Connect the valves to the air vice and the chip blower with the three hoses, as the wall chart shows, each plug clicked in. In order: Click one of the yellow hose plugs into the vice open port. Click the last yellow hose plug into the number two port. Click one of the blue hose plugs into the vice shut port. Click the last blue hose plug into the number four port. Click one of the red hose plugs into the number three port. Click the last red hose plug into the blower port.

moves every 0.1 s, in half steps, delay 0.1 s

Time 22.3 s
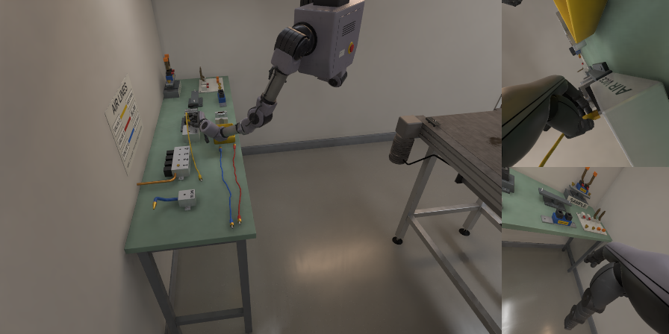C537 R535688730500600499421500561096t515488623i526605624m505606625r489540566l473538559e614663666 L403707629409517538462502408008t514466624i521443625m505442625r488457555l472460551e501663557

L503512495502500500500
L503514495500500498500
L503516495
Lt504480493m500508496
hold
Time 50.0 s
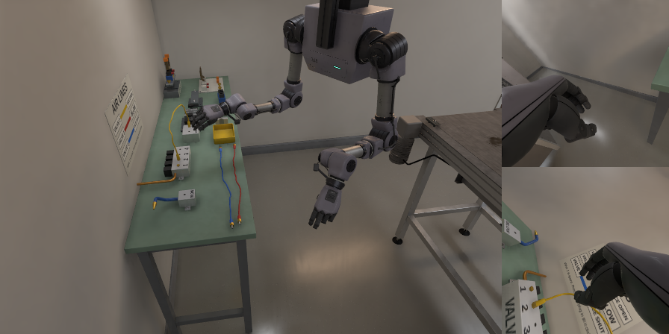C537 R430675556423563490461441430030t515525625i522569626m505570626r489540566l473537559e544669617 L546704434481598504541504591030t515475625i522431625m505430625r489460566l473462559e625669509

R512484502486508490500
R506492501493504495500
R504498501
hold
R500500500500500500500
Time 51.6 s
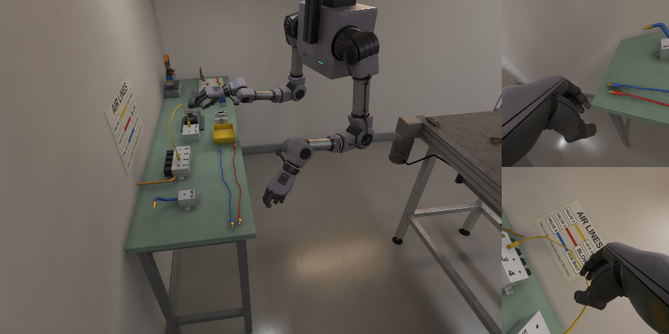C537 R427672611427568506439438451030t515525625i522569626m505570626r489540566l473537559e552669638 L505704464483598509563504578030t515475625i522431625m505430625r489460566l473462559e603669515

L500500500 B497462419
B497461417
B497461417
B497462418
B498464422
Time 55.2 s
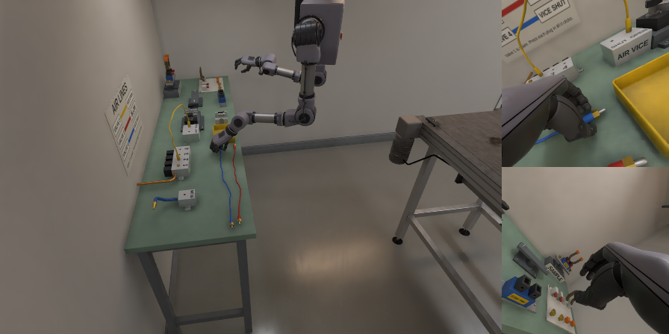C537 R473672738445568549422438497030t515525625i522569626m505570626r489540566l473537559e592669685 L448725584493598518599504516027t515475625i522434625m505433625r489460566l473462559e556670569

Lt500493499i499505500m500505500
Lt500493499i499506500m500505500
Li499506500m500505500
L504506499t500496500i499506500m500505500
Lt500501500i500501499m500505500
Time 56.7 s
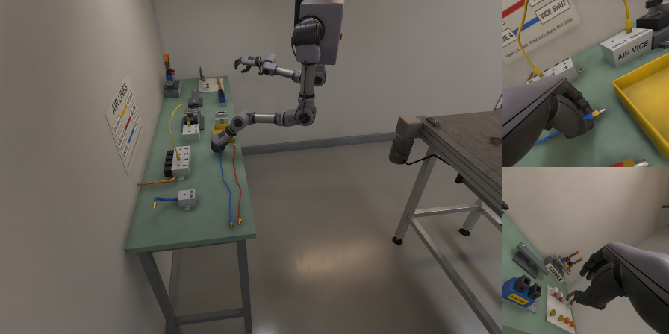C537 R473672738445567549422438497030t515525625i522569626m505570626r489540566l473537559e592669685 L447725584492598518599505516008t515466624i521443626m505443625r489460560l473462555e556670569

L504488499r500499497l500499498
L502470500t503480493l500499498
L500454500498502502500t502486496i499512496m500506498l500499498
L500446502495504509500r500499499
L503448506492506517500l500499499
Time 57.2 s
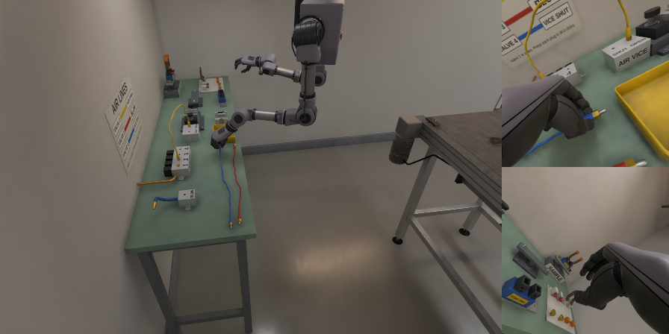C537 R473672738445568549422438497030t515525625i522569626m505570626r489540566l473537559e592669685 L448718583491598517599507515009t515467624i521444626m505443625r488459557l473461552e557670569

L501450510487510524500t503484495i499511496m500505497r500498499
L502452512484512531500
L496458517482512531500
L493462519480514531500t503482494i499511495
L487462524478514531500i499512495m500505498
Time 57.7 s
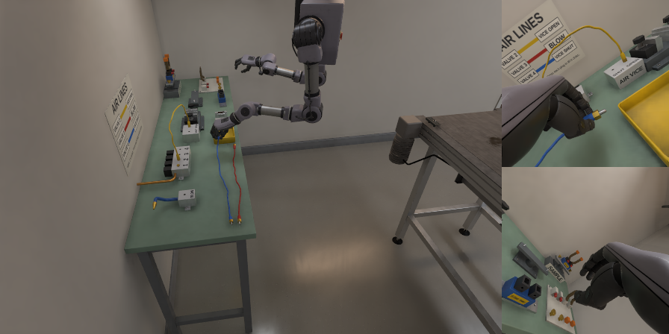C537 R473672738445568549422438497030t515525625i522569626m505570626r489540566l473537559e592669685 L447707586471596507596528505009t515467624i521444626m505444625r488457555l472460551e565669574

L486466528476516530500
L482474529475516526500t503481493i499513495m500506497
L478478529475518526500t503483494i499512495m500505497
L478482529475518524500t503482494
L480484529475520522500t502484495i499512496m500504498
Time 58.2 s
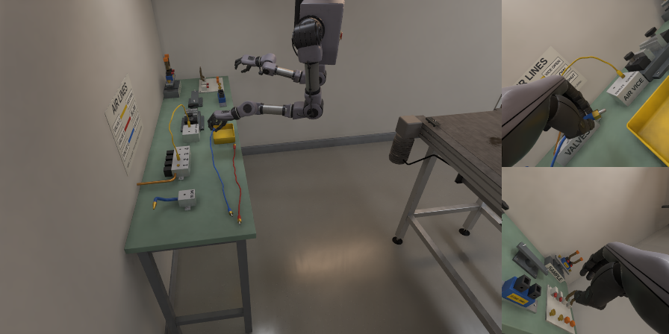C537 R473672738445567549422438497030t515525625i522569626m505570626r489540566l473537559e592669685 L441697593446584492583551480008t515467624i521444626m505444624r488457555l472460551e567668582

L478488528475520520500
L477490526473522520500t502485495
L477494526473522520500
L477494526473522520500i499512495e480504487
L477496524472522518500e475506479
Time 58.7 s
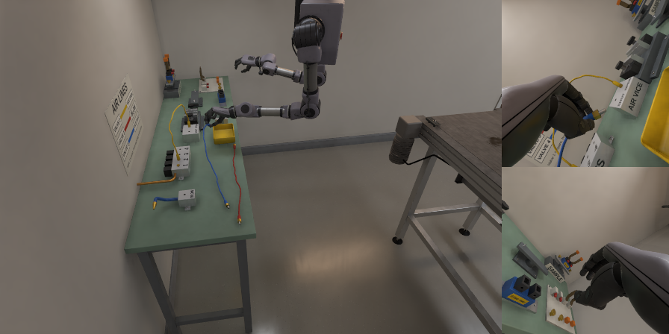C537 R473672738445568549422438497030t515525625i522569626m505570626r489540566l473537559e592669685 L435694600430569484567557452008t515467624i521444626m505443624r488457555l472460551e564668584

L479500523472522516500t503483495i499513495m500505498e478504489
L479500523472522518500t503481494m500506498
L479500521472522518500t502484495i499512495m500504498
L479502519472522516500t502485495m500504498
L477504520472524516500
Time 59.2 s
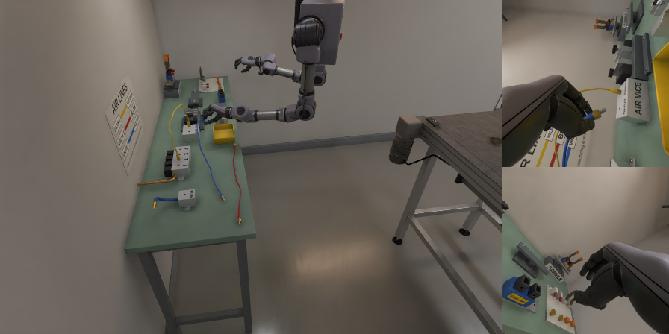C537 R473672738445567549422438497030t515525625i522569626m505570626r489540566l473537559e592669685 L428693606417553482547550427008t515467624i521444626m505444625r488457555l472460551e558669582

L477504520472524516500t502482494i499514495m500505498
L477504520472524516500
L476506518472524516500
L476506516472524516500t503480493i499515494
L476508516472524514500t503479493m500506498
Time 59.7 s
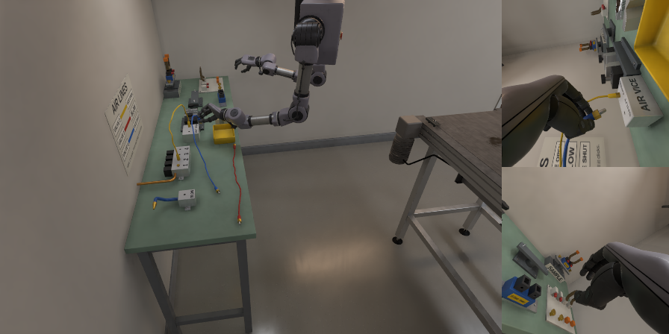C537 R473672738445568549422438497030t515525625i522569626m505570626r489540566l473537559e592669685 L422693610408537489525535410008t515467624i521444626m505444625r488457555l472460551e549670577

L474510514474524514500t503480493
L471510512472524514500t503479492i499516493m500506497
L473510510473524512500t503480493i499515493
L473512508475522510500m500505497
L469512507479520509500t503479492i499515493
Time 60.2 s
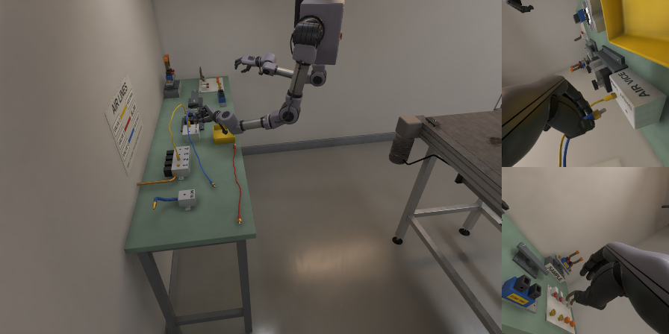C537 R473672738445567549422438497030t515525625i522569626m505570626r489540566l473537559e592669685 L415695615403523503500510400008t515467624i521444626m505444625r488457555l472460551e537669573

L465510507487512506500t502481493i499514494m500504498
L460508506492506503500t502483495i499513495m500503499
L466506505t502482494i499515494m500505498
L476506501t502480493i499516494m500506498
L488504502
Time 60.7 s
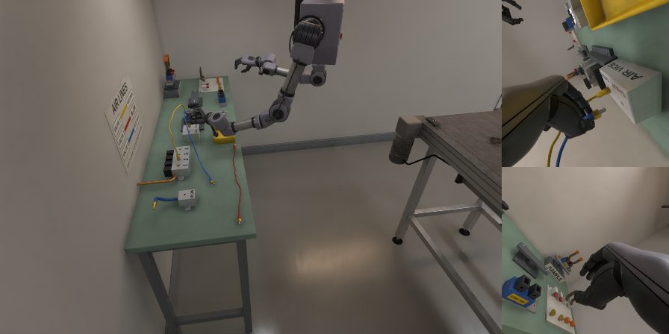C537 R473672738445567549422438497030t515525625i522569626m505570626r489540566l473537559e592669685 L406697616402519508492500400008t515467624i521444626m505444625r488457555l472460551e525666573

hold
Lt502484495i499514494m500503498l500499499
Lt502486496i499513495
hold
Lt502485495m500503499
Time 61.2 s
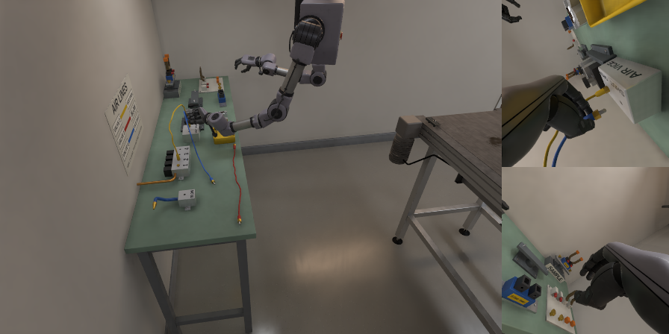C537 R473672738445568549422438497030t515525625i522569626m505570626r489540566l473537559e592669685 L405698616402520508492501400008t515467625i521444626m505444625r488457555l472459550e524665574

L500504500m500502499
L500512498500502502500
L500520498
L500524498501500504500
L500526500t502483494i499514494m500504499
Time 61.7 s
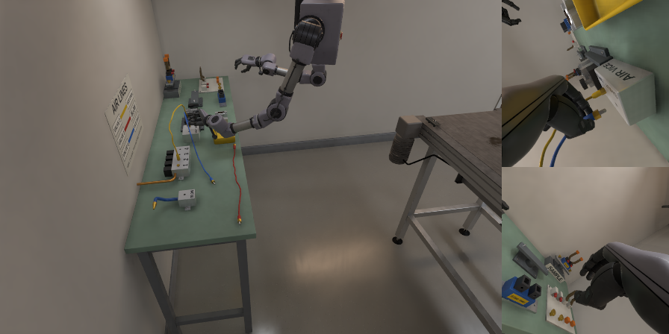C537 R473672738445568549422438497030t515525625i522569626m505570626r489540566l473537559e592669685 L405701616402518509491501400009t515467624i521444626m505443625r488457555l472459550e523665574

L500524500t502481493i499515493m500505498
L500518500t503479493i499516493m500506498
L500514500
L500510500t502485495i499512495m500502499
L500508500
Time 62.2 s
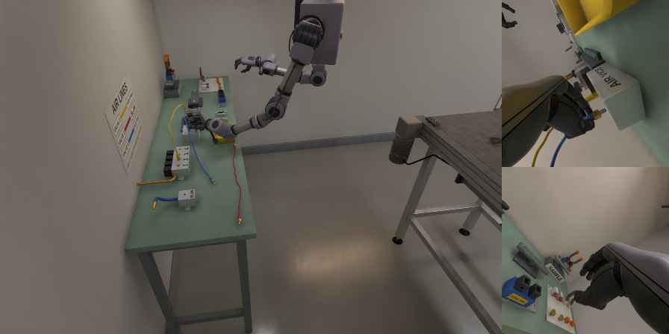C537 R473672738445568549422438497030t515525625i522569626m505570626r489540566l473537559e592669685 L405706616402517509491501400008t515467624i521444626m505444625r488457555l472459550e521664576

L500508498
L502510498t503484495i499513495m500504499
Lt504482494i499515494m500505498
Lt504480493m500506497
Lt504479493i499516493
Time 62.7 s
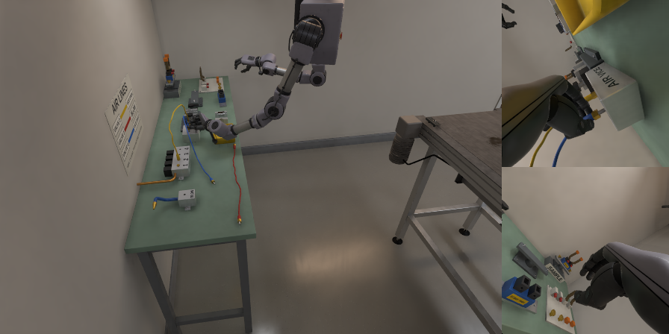C537 R473672738445567549422438497030t515525625i522569626m505570626r489540566l473537559e592669685 L404706616402517509491501400008t514467624i521444626m505443625r488457555l472459550e520664577

hold
hold
L504504499
L504498499
L504492497
L500486498
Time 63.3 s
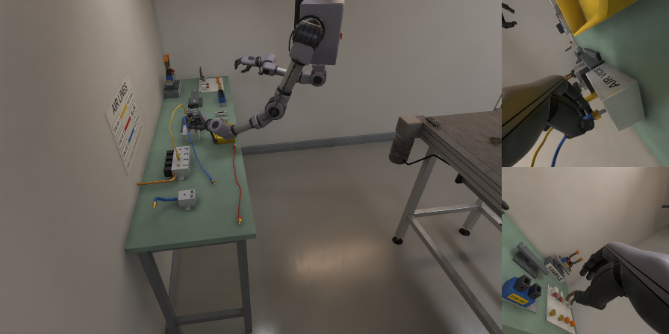C537 R473672738445568549422438497030t515525625i522569626m505570626r489540566l473537559e592669685 L405706616402517509491501400008t514467624i521444626m505443625r488457555l472459550e521664577

L498486500500500502500t503486495i499513495m500502499
hold
hold
Lt503485496
hold
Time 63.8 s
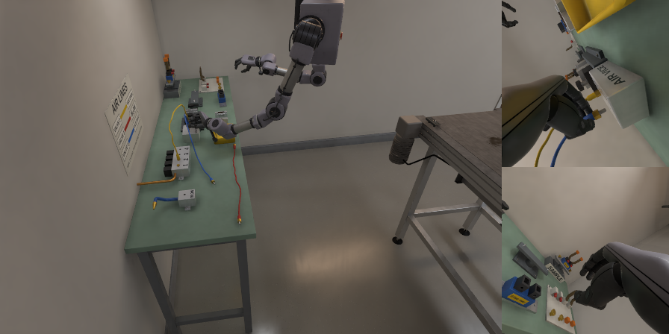C537 R473672738445568549422438497030t515525625i522569626m505570626r489540566l473537559e592669685 L405704616402517509491501400009t515467624i521444626m505443625r488457555l472459550e522665576

hold
L502504500
L502506498
L502510498498500500500
L502510498
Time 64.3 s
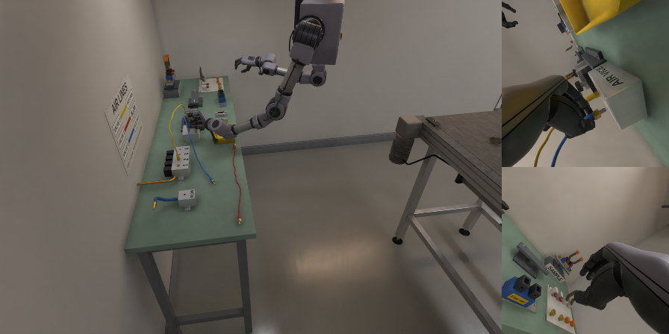C537 R473672738445568549422438497030t515525625i522569626m505570626r489540566l473537559e592669685 L405705616402517509491501400009t516467625i521444626m505443625r488457555l472459550e522665576

L502510500
L500510500
L500508500
L502510498t503483494i499514494m500503499
Lt503481494i499515494m500504499
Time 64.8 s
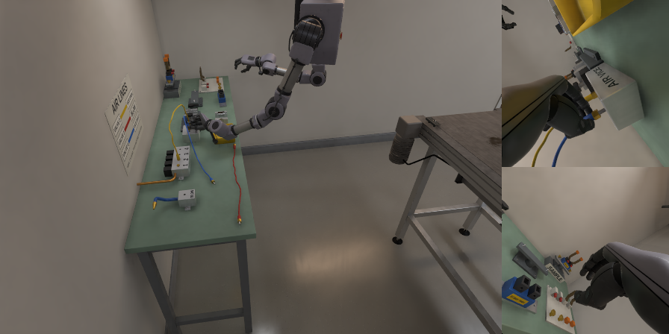C537 R473672738445567549422438497030t515525625i522569626m505570626r489540566l473537559e592669685 L405706616402516509491500400009t515467625i521444626m505443625r488457555l472459550e521664577

Lt504479492i499516493m500506498
L504508497
hold
L504506497t505480493
L504500497
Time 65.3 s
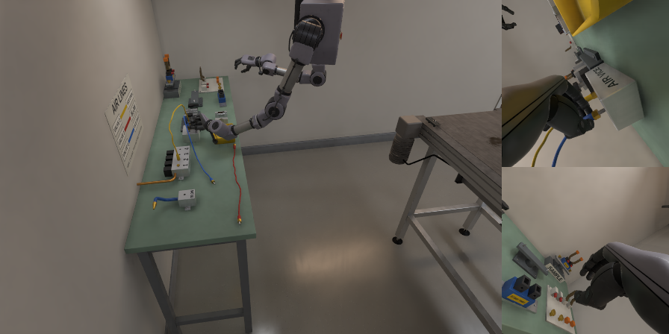C537 R473672738445567549422438497030t515525625i522569626m505570626r489540566l473537559e592669685 L405706616402516509491500400008t514467624i521444626m505443625r488457555l472459550e521664577

L504494497
L502488500
L500486500t503483494i499515494m500503499
L500490500t502486496i499513495m500501500
hold
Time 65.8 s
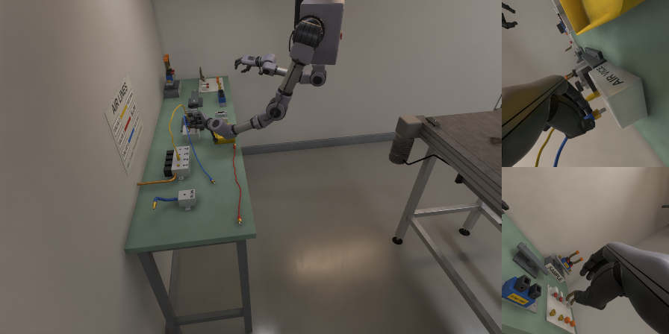C537 R473672738445568549422438497030t515525625i522569626m505570626r489540566l473537559e592669685 L405704616402517509491500400008t516467624i521444626m505444625r488457555l472459550e522665576

hold
Lm500502499
hold
L498500500
L496502503
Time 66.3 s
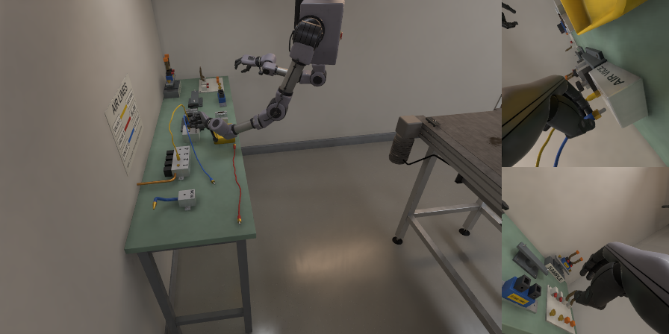C537 R473672738445568549422438497030t515525625i522569626m505570626r489540566l473537559e592669685 L405704616402517509491500400009t516468625i521444626m505444625r488457555l472459550e523665576

L494506503498500500500
L494508503
L496510503498500500500
L496508503
L498508502
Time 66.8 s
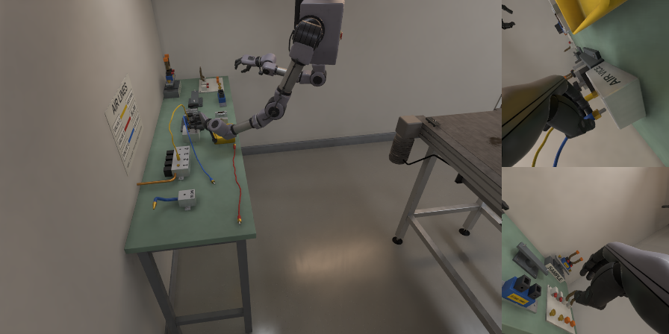C537 R473672738445568549422438497030t515525625i522569626m505570626r489540566l473537559e592669685 L404705616402516508491499400009t516468625i521444626m505444625r488457555l472459550e521664577

L498506500
L500508500
hold
L502506500
L502504498t502483495
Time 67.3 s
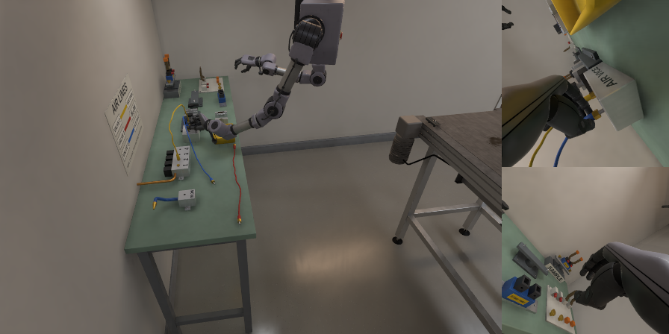C537 R473672738445567549422438497030t515525625i522569626m505570626r489540566l473537559e592669685 L404707616402516508491499400009t515467625i521444626m505443625r488457555l472459550e520664577

Lt502481493i499515494m500504498
Lt503479493m500505498
Li499516493
Lt503480493
L502504498500500502500
L504504497503500504500
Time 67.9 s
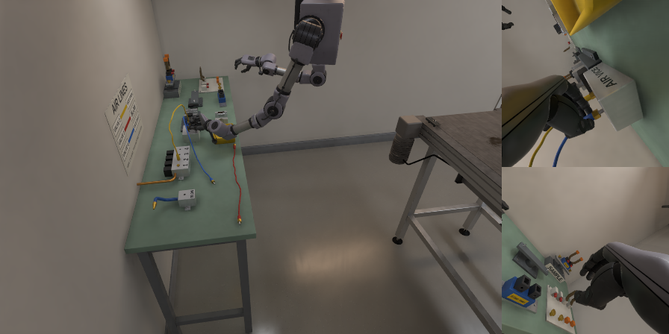C537 R473672738445568549422438497030t515525625i522569626m505570626r489540566l473537559e592669685 L404707616402516509491499400008t515467624i521444626m505443625r488457555l472459550e520664577

L506504497503500504500
L506506497
L504510497
L504514497
L506516497
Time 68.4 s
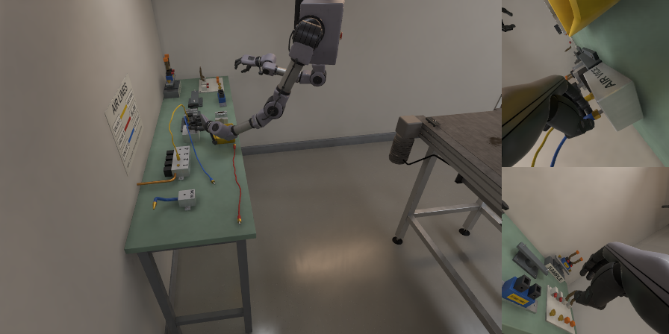C537 R473672738445567549422438497030t515525625i522569626m505570626r489540566l473537559e592669685 L404707616401513509491500400008t515467624i521444626m505443625r488457555l472459550e520664578

hold
L504510497
hold
hold
hold
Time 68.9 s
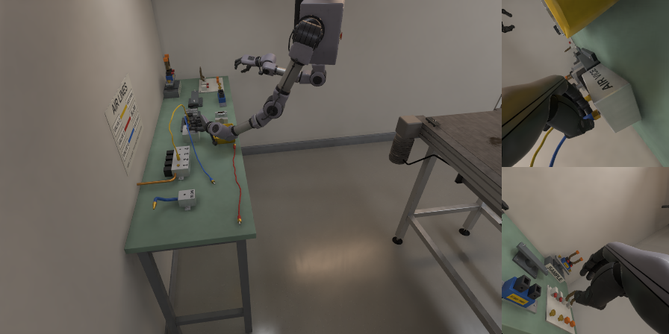C537 R473672738445567549422438497030t515525625i522569626m505570626r489540566l473537559e592669685 L404708616401513509491500400008t514467624i521444626m505443625r488457555l472459550e519663578

Lt506469486i498523489m500511494r500501501l500501501
L505510493t508456474i498530483m500518489
L507514491t509455473m500519489
L509520491499498496500t509455473i497532483m500520490
L509526491497498494500i497532482
L512530488m500520489
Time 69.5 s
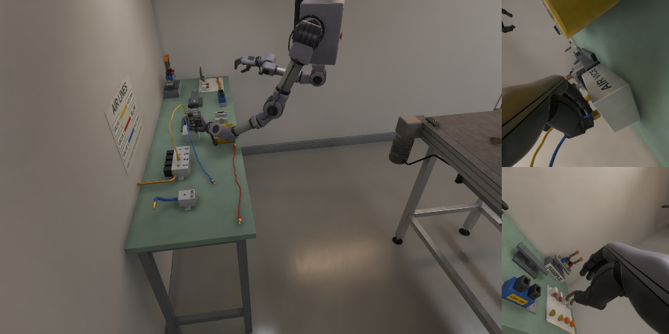C537 R473672738445567549422438497030t515525625i522569626m505570626r489540566l473537559e592669685 L405708616401513509491501400006t515465624i521444626m505443625r488457556l472460551e519664578

L514532488497500494500t508454471i498529485m500523485r500499499
L512530488
L508526489497498494500t508457473
L493506493t507473483i498521489m500517490
L487498496500498500500r500501501
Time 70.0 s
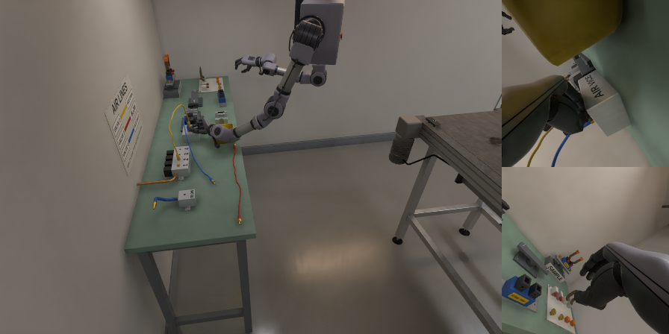C537 R473672738445568549421438497030t515525625i522569626m505570626r489540566l473537559e592669685 L407712615402515509491500400000t513451619i521451624m505448623r488457555l472460551e520664578

L484488498500500502500t507477487i498518491m500514492
L480480501501500504500t506481490i499516493m500512494r500501501l500500501
L478476503t505485493i499513494m500510495r500501502
L478478503501500504500t504490496i499511496m500507497l500501502
Lt503495499i499508497m500504499r500500501l500500501
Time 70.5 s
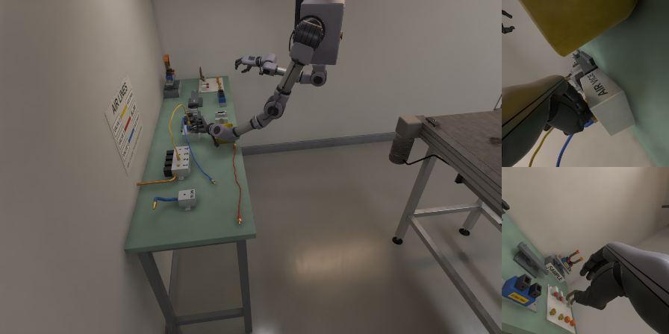C537 R474672738445568549421438497030t515525625i522569626m505570626r489540566l473537559e592669685 L406710616401514509491501400000t513453620i521450625m505448623r488458557l472460552e519664578

Lt502500501i499506498m500502499r500500501l500500501
Lt502503502i500505498m500501500r500501502l500501502
L484490498r500501503
L496494499t501506502i500502499m500499500r500501503l500501502
L508500499500500500500t501513503i501494500m500493500r500501504l500501503
L508502499t500516503i501488500m500490500r500501505l500501504
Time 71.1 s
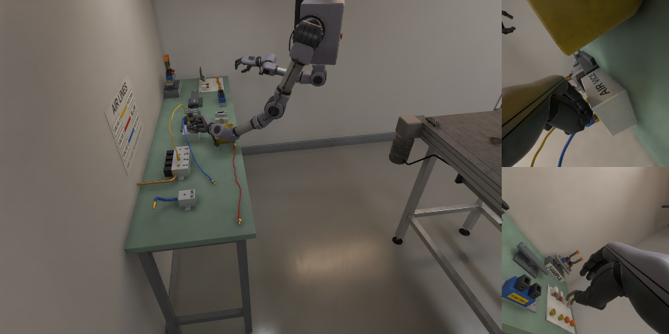C537 R474672738445568549421438497030t515525625i522569626m505570626r489540566l473537559e592669685 L407710616401514509491501400000t515454621i521447626m505447625r489459561l473462555e520664578

Li501487501m500491501l500500504
Li501493500l500500502
hold
hold
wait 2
L500498500
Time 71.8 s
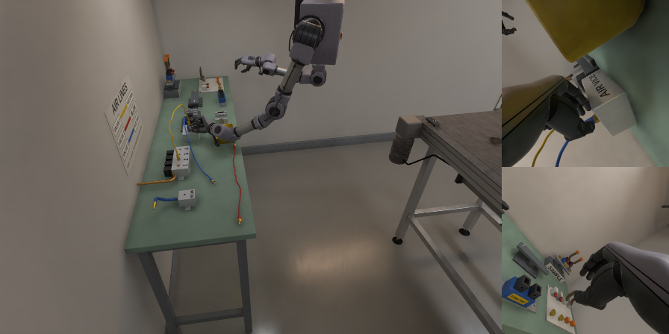C537 R473672738445568549422438497030t515525625i522569626m505570626r489540566l473537559e592669685 L408710616401514509491501400019t514470624i522435626m505436625r489460566l473462559e522664578

L500482498503500495500
L497468494507500491500
L485474496
L472490500502500498500
L476496503
